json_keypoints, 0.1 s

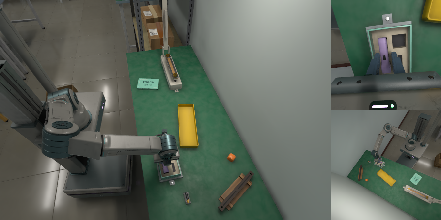R 540 -254 53, -3 13 -99, 99 12 -1, 26. Base. Camera 520 -583 888, 4 61 -79, 100 -6 0
{"arm": {"points": [542.9, -269.3, 171.5, 517.2, -256.5, 52.7, 562.5, -250.9, 52.3]}, "base": [0.0, 0.0, 0.000]}

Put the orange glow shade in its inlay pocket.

{"arm": {"points": [555.8, -271.1, 183.1, 521.9, -251.4, 65.0, 587.3, -250.4, 64.5]}}
